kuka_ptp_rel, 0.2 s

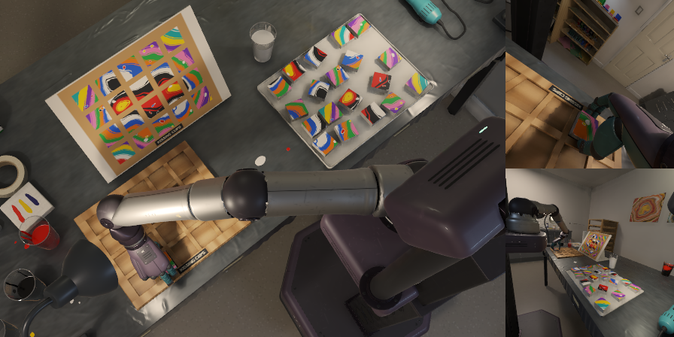R joints -64 81 -10 41 -141 -85 41, 266 536 30, 0 0 -100, -99 -11 0, 46, tips 15 16 124, 24 76 126, 6 76 126, -10 43 56, -22 42 51. Torso joints 709. Base. Camera -64 463 1448, 29 -17 -94, -51 -86 0

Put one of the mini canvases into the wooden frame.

PTP_REL {A1 0.10, A2 0.18, A3 -0.03, A4 -0.37, A5 -0.01, A6 -0.19, A7 0.05}
GRIP(47.1)
SET_thumb({thumb_x -0.5, thumb_y -10.5, thumb_z 0.7})
SET_index({index_x 0.2, index_y 6.4, index_z 0.5})
SET_middle({middle_x 0.3, middle_y 6.3, middle_z 0.5})
